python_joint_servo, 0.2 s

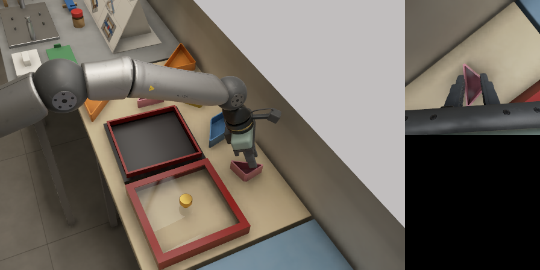R joints 5 65 -2 46 -10 50 33, 814 -110 68, 30 -19 -93, -55 -84 0, 26. Torso joints 539. Camera 360 -664 853, 33 62 -71, 90 -43 5
arm.servo_j([0.083, 1.139, -0.031, 0.810, -0.180, 0.873, 0.580])
arm.gripper.move(0.026)
torso.move(0.539)

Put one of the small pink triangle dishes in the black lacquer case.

arm.servo_j([0.069, 1.144, -0.031, 0.811, -0.178, 0.879, 0.592])
